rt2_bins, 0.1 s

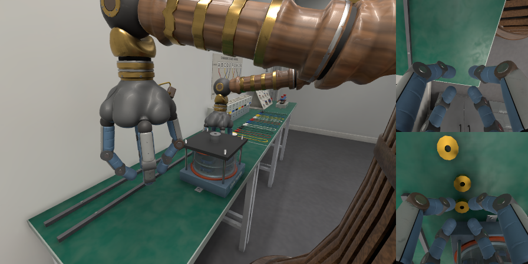R 504 -147 842, 0 14 -99, -71 70 10, 39, tips 0 -29 178, 29 0 179, 0 29 179, -29 0 179. L 421 333 1004, 0 0 -100, -57 -82 0, 39, tips 0 29 179, 29 0 179, 0 -29 179, -29 0 178. Camera 155 545 1205, 51 -79 -34, -84 -55 1

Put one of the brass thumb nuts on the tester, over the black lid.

0 128 128 124 128 128 128 205 128 128 128 128 128 128 128 128 128 128 128 128 128 128 128 128 128 128 204 128 128 128 128 128 128 128 128 128 128 128 128
